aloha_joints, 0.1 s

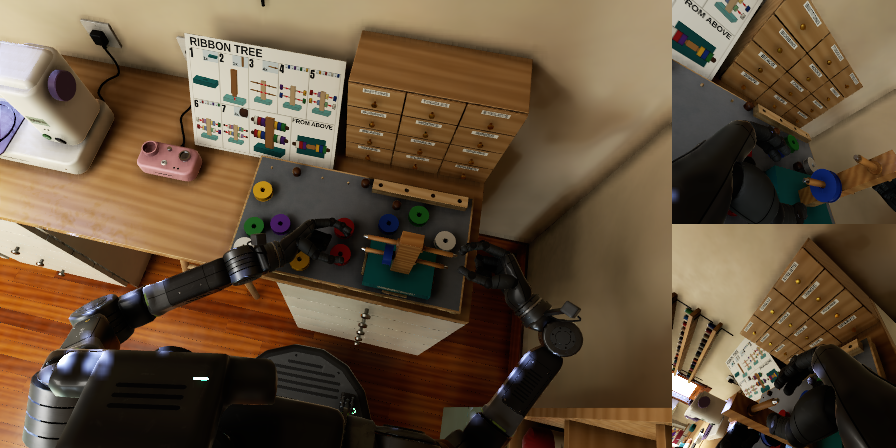R joints -1 27 34 97 107 -79 22, 395 -339 214, 7 100 -2, 99 -8 -7, 28, tips 15 25 125, 24 69 126, 7 68 125, -10 40 66, -21 39 59. L joints 26 29 -58 107 28 -17 101, 412 -82 135, -5 -99 -14, -99 3 16, 58, tips 15 -10 124, 24 -83 126, 7 -83 125, -10 -40 66, -21 -39 60. Torso joints 320. Base. Camera 77 -132 1059, 38 7 -92, 18 -98 0
[0.445, 0.508, -1.004, 1.865, 0.483, -0.300, 1.764, 0.61, 0.015, -0.010, 0.124, 0.024, -0.083, 0.126, 0.007, -0.083, 0.125, -0.010, -0.040, 0.066, -0.021, -0.039, 0.060, -0.017, 0.463, 0.596, 1.688, 1.867, -1.373, 0.392, 0.29, 0.015, 0.025, 0.125, 0.024, 0.069, 0.126, 0.007, 0.068, 0.125, -0.010, 0.040, 0.066, -0.021, 0.039, 0.059, 0.320, 0.000, 0.000, 0.000]

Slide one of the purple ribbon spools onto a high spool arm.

[0.516, 0.593, -1.027, 1.975, 0.483, -0.484, 1.736, 0.61, 0.015, -0.010, 0.124, 0.024, -0.083, 0.126, 0.007, -0.083, 0.125, -0.010, -0.040, 0.066, -0.021, -0.039, 0.060, -0.017, 0.464, 0.596, 1.689, 1.867, -1.373, 0.394, 0.29, 0.015, 0.026, 0.125, 0.024, 0.068, 0.126, 0.007, 0.069, 0.126, -0.010, 0.040, 0.066, -0.021, 0.039, 0.059, 0.319, 0.000, 0.000, 0.001]
